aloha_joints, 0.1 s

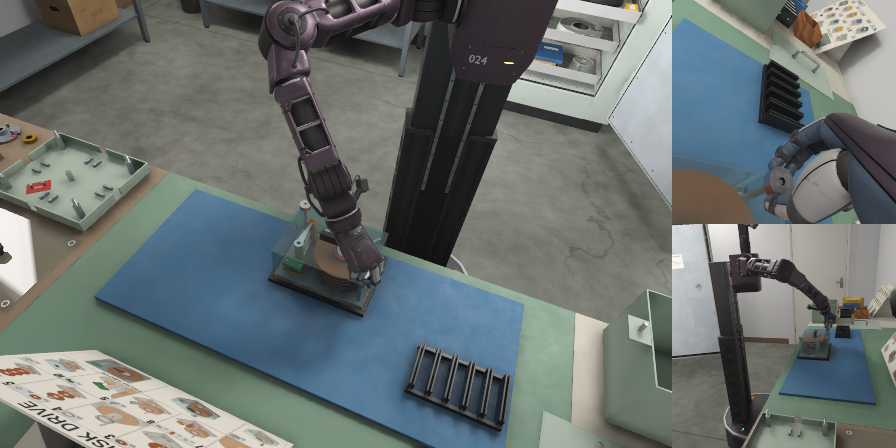R joints 88 52 -126 90 107 -18 -26, 510 -208 127, 0 -1 -100, 66 75 -1, 16, tips 9 25 104, 21 53 105, 6 55 105, -8 33 49, -18 33 44. Torso joints 827. Base. Camera 995 -226 799, -67 -6 -74, -14 99 5
[1.537, 0.912, -2.193, 1.573, 1.864, -0.309, -0.452, 0.20, 0.009, 0.025, 0.104, 0.021, 0.053, 0.105, 0.006, 0.055, 0.105, -0.008, 0.033, 0.049, -0.018, 0.033, 0.044, 0.827, 0.000, 0.000, 0.000]

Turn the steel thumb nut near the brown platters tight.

[1.638, 0.888, -2.334, 1.646, 1.417, -0.227, 0.168, 0.01, 0.017, 0.054, 0.092, 0.018, 0.041, 0.100, 0.005, 0.041, 0.099, -0.008, 0.034, 0.048, -0.018, 0.034, 0.044, 0.821, 0.000, 0.000, 0.000]
